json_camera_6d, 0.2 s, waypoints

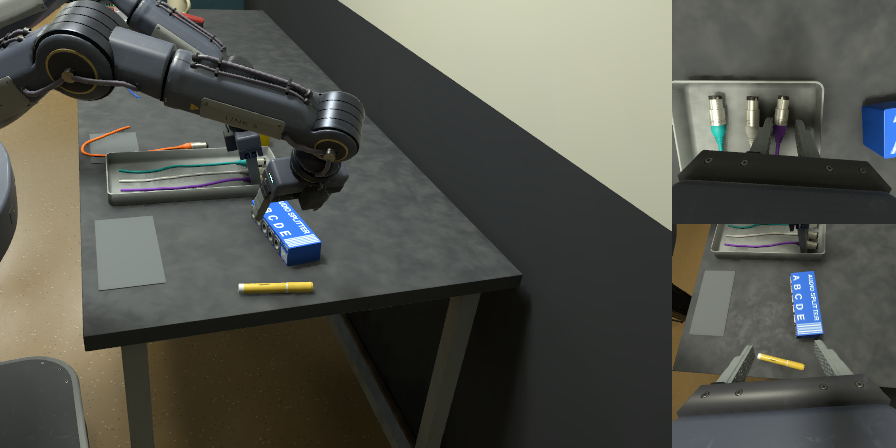R -76 -27 991, -34 43 84, 88 -16 44, 86. L -173 -99 1352, 10 83 55, 23 52 -82, 31. Camera 644, 10 -85 -51
{"right": {"position": [-0.076, -0.027, 0.991], "rotation": [-0.324, -0.888, 0.326, 0.884, -0.161, 0.439], "gripper": 0.086}, "left": {"position": [-0.173, -0.099, 1.352], "rotation": [0.967, -0.214, 0.138, 0.232, 0.518, -0.823], "gripper": 0.031}}

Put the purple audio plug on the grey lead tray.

{"right": {"position": [-0.076, -0.027, 0.991], "rotation": [-0.324, -0.888, 0.325, 0.884, -0.161, 0.439], "gripper": 0.086}, "left": {"position": [-0.173, -0.105, 1.347], "rotation": [0.967, -0.214, 0.138, 0.232, 0.518, -0.823], "gripper": 0.031}}
